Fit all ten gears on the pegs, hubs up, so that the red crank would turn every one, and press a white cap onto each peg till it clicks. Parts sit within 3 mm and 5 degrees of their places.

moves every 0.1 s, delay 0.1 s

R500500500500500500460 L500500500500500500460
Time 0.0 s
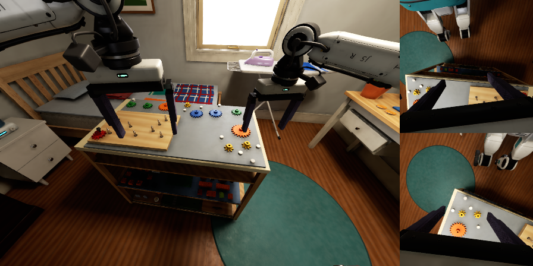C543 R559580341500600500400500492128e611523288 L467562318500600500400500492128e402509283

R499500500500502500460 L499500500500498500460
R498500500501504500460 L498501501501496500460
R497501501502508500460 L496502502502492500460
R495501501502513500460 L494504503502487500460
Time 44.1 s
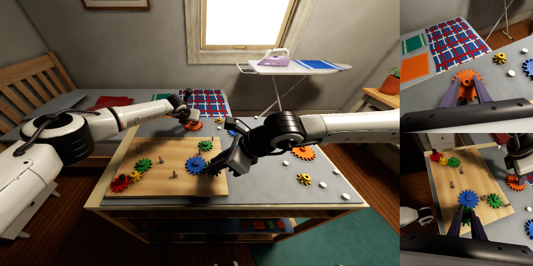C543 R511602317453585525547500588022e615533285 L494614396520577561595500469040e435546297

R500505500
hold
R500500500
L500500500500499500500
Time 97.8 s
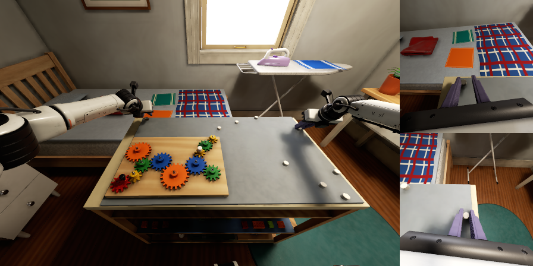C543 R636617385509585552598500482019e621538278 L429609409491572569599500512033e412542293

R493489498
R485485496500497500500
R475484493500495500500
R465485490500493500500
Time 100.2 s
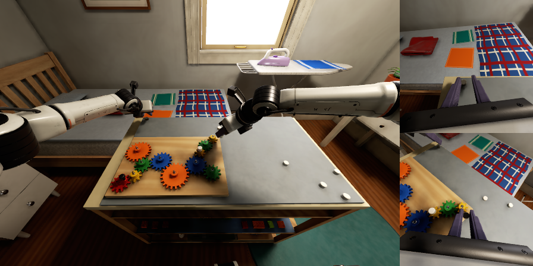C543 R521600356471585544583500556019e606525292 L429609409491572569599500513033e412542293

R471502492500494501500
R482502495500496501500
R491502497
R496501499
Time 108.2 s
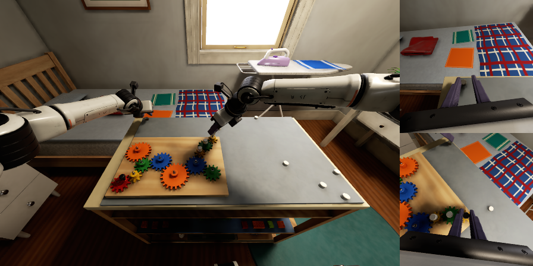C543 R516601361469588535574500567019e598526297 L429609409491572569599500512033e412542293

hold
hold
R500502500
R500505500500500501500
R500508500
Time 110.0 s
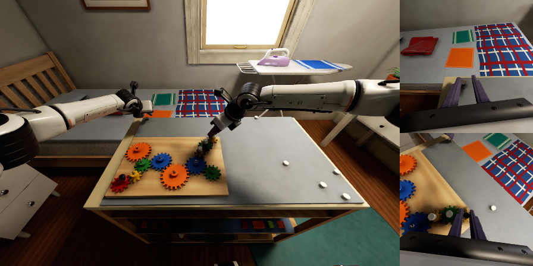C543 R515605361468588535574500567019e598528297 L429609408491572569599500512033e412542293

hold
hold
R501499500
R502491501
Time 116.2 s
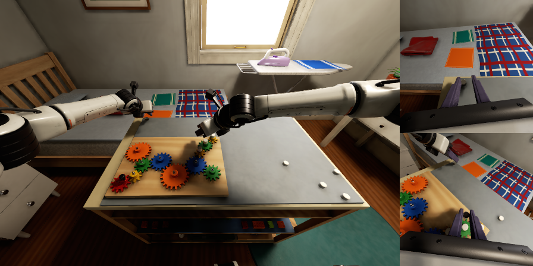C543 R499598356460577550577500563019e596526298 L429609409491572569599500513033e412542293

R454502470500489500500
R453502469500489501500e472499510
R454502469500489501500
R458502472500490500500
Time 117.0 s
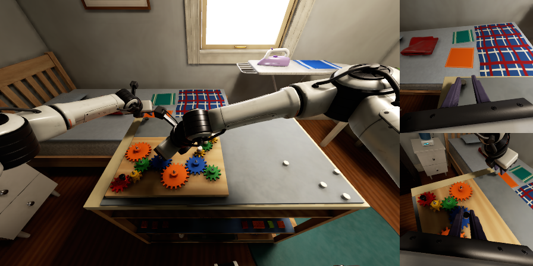C543 R463600333447577536556500583019e572528307 L429609409491572569599500513033e412542293

R495501497500499500500
R499500499
R500500500
Re499497500
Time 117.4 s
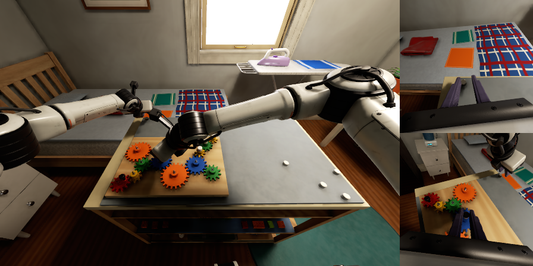C543 R461600332446577535554500584019e570529307 L429609409491572569599500512033e412542293

hold
hold
R500503499
R500506499
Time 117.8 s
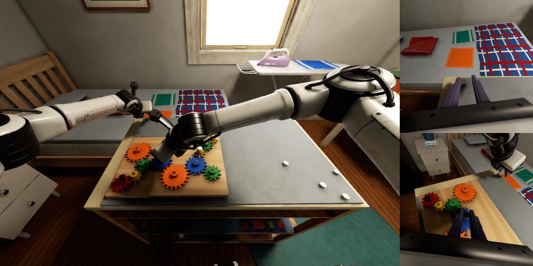C543 R461601332446577535554500584019e569529307 L429610409491572569599500512033e412542293

R500507499
R500508500
R500509500
R500509500
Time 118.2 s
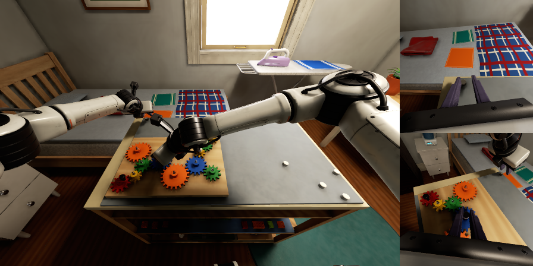C543 R461605332446577535554500584019e569531307 L429610409491572569599500512033e412542293

R500509499
R500511500
R500505500
R500499500
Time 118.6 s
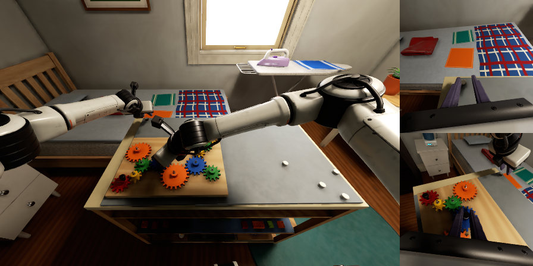C543 R460605332445576536554499584019e569532308 L429609409491572569599500512033e412542293

R500498500
hold
hold
hold
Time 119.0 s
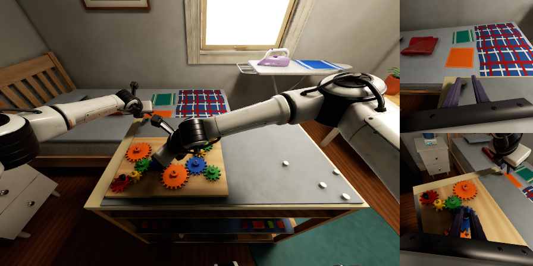C543 R461605332446577535554500584019e569532307 L429609409491572569599500512033e412542293

R500498500499500500511
hold
hold
hold
R501500500
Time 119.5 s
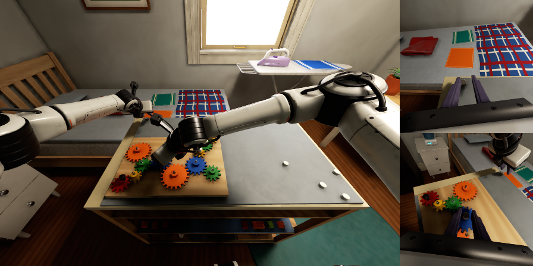C543 R461604332446577534554500584030e569531307 L429609409491572569599500512033e412542293

R503494500e502493499
R507487499500501500500e506488498
R517485498500502500500e516487496
R529485499500503499500
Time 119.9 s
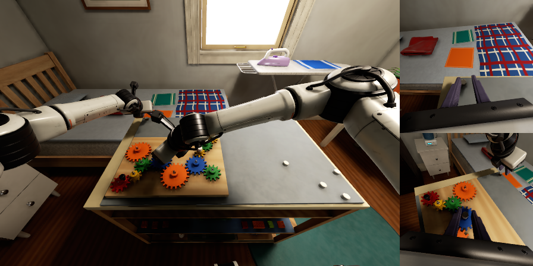C543 R462601331446577535555500584030e571528307 L429609409491572569599500512033e412542293

R543488499499504498500
R551489498499505499505
R555492497499505498500e547491482
R555494497498505498500e546491478
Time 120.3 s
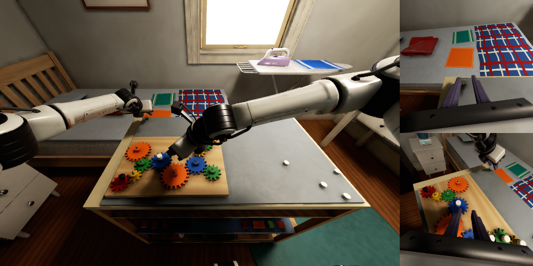C543 R480595330449578537560500580030e586524302 L429609409491572569599500512033e412541293

R555496497498506498500e545496475
R556499497498506498500e544499471
R556500497498506498500e543502467
R556501498498505498500e541505463
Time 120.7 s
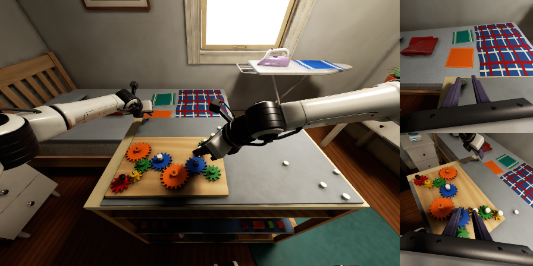C543 R504593329454580540566500575035e607522290 L429609409491572569599500512033e412542293

R556503498499505498500e539506459
R556505497498506498500e537511456
R555505497498506498500e532515455
R555506498498506498500
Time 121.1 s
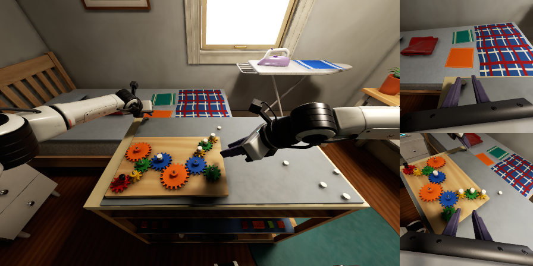C543 R528594327459581542572501569035e625525272 L429609409491572569599500512033e412542293

R556507498498506498500
R556508497498505498500
R556508497498505498500
R556509498498506498500
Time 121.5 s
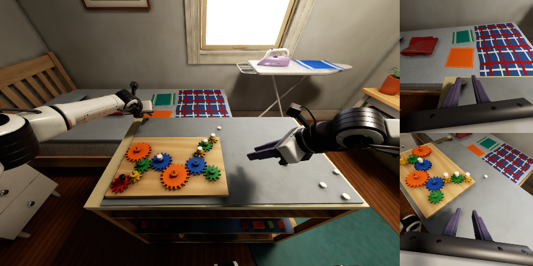C543 R553597325464583543578501563035e635534249 L429609409491572569599500512033e412542293

R556510498498506498500
R555509497499506498500e501518462
R555509497498506498500e500518466
R555509498498506498500
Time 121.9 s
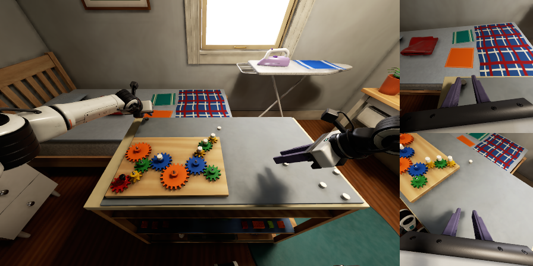C543 R577600323470585544583501556035e637542230 L429609409491572569599500512033e412542293

R556510498498506498500
R556510497498506498500
R555509497498506499500e497508485
R555508497498505499500e497508489
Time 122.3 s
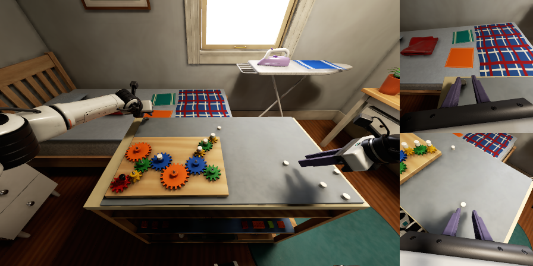C543 R602604322475586544588501548035e636546219 L429609409491572569599500512033e412542293

R555508498499505498500e498505493
R553508498499506498500
R544506498498505499500
R533504498499504499500
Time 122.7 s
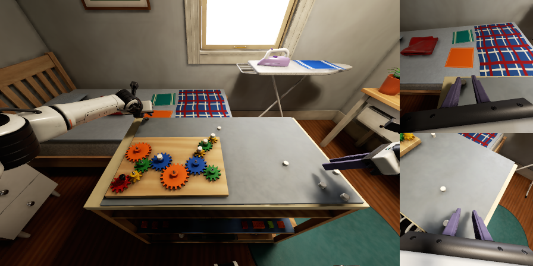C543 R626608320480588544591500541035e635548216 L429609409491572569599500512033e412542293

R520504499
R509504500
hold
hold
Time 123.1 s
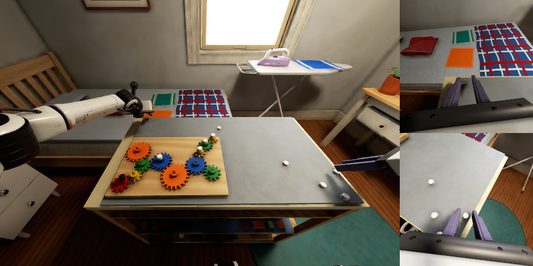C543 R635610319482588544592500538035e635548216 L429609409491572569599500512033e412542293

hold
hold
R500510500
R499520501499501500500e500503502
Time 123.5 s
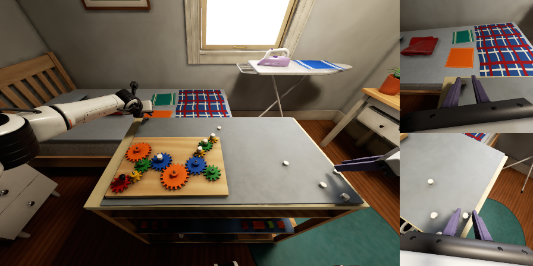C543 R635610320482588544592500538035e635548216 L429609409491572569599500512033e412542293

R499519501e500503502
R500511501e500501501
R500506500e500500500
Re500500500
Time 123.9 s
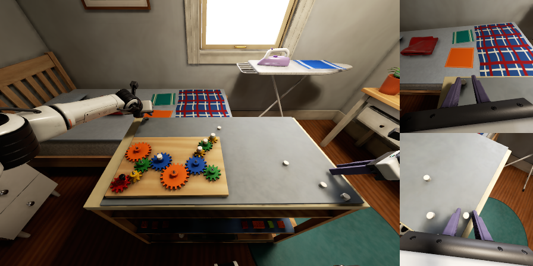C543 R635617320482589543593500537035e635548217 L429609409491572569599500512033e412542293

hold
R500499500500500500465
hold
hold
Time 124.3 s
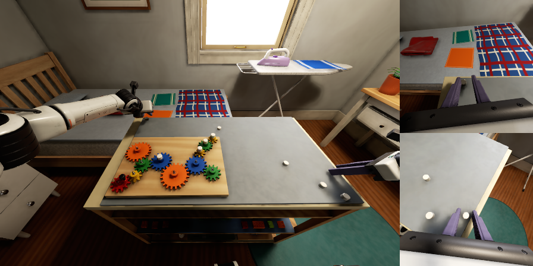C543 R635617320482589543593500537035e635548217 L429609409491572569599500512033e412542293

hold
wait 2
R499499500
R493491500500499500500
R485483500500498500500
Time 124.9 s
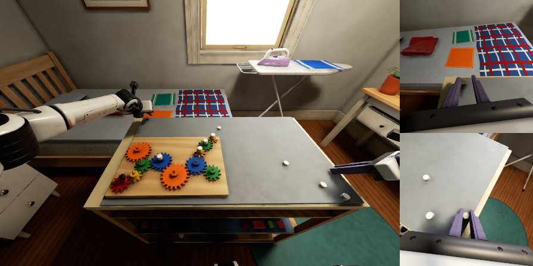C543 R635617320482589543593500537018e635548217 L429609409491572569599500512033e412542293

R473480501500496500500
R461481501500494500500
R452483502500493500500
R447486502500493500500e502496509
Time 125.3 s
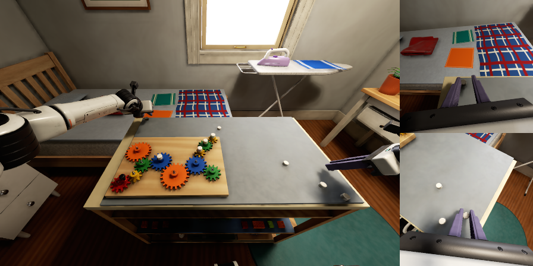C543 R624609320480589542591500542018e636547217 L429609409491572569599500512033e412542293

R446488502500493500500e502497514
R446488502500492501500e502496518
R446490502500492501500
R446492502500493501500
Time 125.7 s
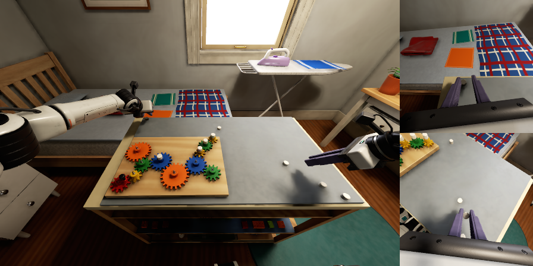C543 R600603322476589540585499552018e637545223 L429609409491572569599500513033e412542293

R446493502500493501500
R446494502500492501500
R446496501500492500500
R446496501500493500500
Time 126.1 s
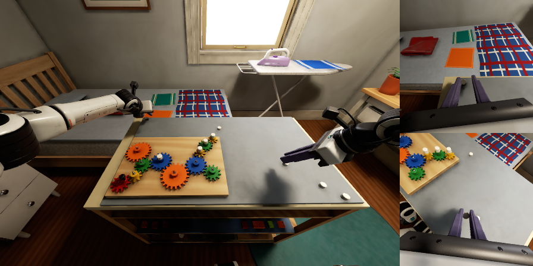C543 R576600323472589537579500561018e637539236 L429609409491572569599500513033e412542293

R446497502500493501500
R446498502500492501500e485481546
R446499501500492501500e480479547
R447499502500493501500
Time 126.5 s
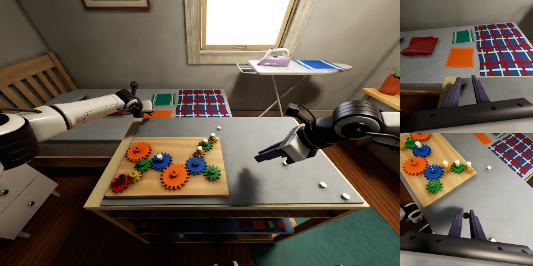C543 R552599324468589533572500570018e633532256 L429609409491572569599500513033e412542293

R447501502500493501500
R446501502500492501500
R446501502501492500500
R447502501501493501500e461490538
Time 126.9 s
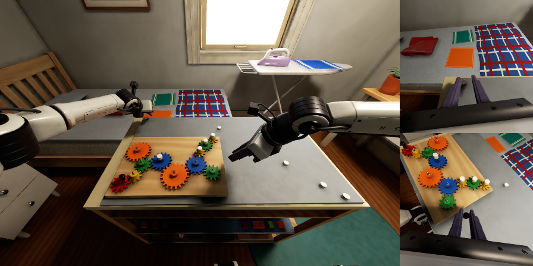C543 R529599326464589529563501577018e621525277 L429609409491572569599500513033e412542293

R447502501500493501500
R450502502500493501500
R458502502500494501500
R468502501501496501500
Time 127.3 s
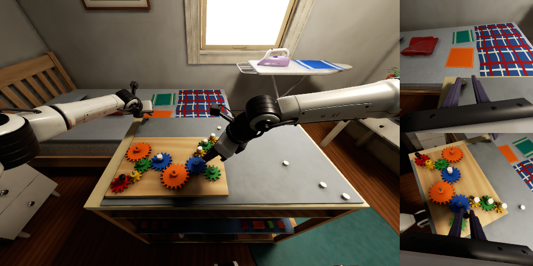C543 R508600326462589525555500583018e602522294 L429609409491572569599500513033e412542293

R482502501501498500500
R492502501
hold
hold
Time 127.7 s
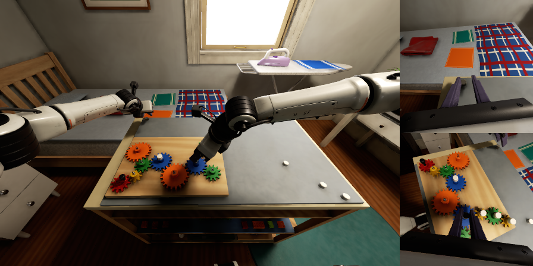C543 R496602327460589524551500586018e594522299 L429609409491572569599500513033e412542293

hold
R500501499500499501500
R500503498
R500506498
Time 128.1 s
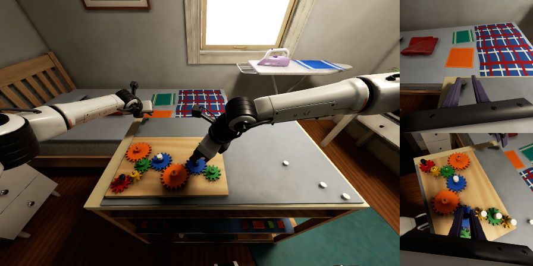C543 R496602327459588523551500586018e595523298 L429609409491572569599500512033e412542293

R500508499e498500501
R500509500
R501510500
R501509500
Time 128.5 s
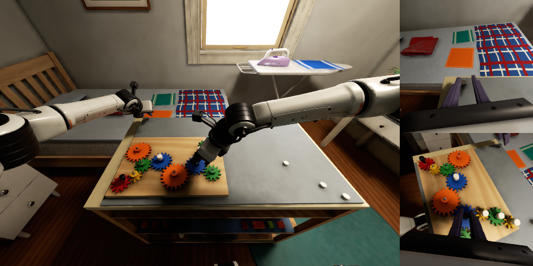C543 R496605327459588524550500586018e594524299 L429609409491572569599500512033e412542293

R501510500
R501505500
R501499499
R501498499
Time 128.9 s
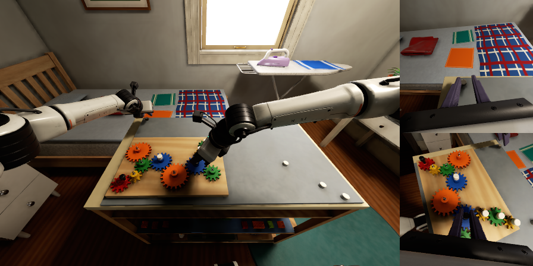C543 R496605327459588524550500586018e595524299 L429609409491572569599500512033e412542293

hold
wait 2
R501498499500500500511
hold
hold
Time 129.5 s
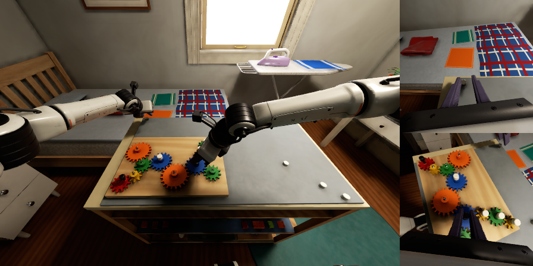C543 R496605327459588523550501586018e595524299 L429609408491572569599500512033e412542293

hold
hold
R500499501
R500499501
